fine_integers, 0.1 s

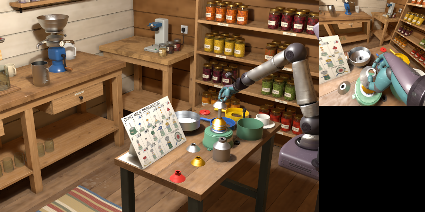R 636 -75 280, 32 39 -87, 77 -63 0, 15, tips 17 25 107, 17 66 109, 7 45 62, -10 43 55, -22 41 51. Base. Camera -548 1798 1178, 61 -69 -39, -75 -66 0
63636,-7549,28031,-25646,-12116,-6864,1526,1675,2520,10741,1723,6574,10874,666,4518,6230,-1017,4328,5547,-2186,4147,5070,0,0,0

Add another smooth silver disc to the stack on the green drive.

63606,-7732,27323,-25741,-12072,-6803,0,1802,3624,10265,1944,5328,10294,666,4520,6221,-1031,4359,5523,-2142,4146,5071,0,2,0
